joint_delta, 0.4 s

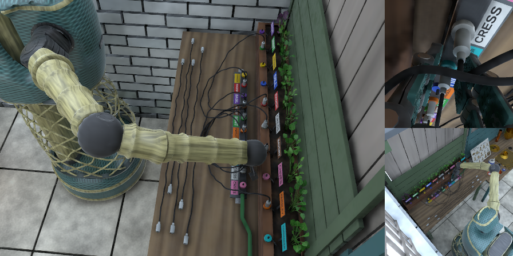R joints 119 52 35 84 143 57 94, 805 -422 60, 0 44 -90, -100 2 1, 27. Torso joints 597. Base. Camera 649 -1117 1246, -3 57 -82, 100 6 0

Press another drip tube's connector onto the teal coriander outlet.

R526510499495500530501500 B500500500
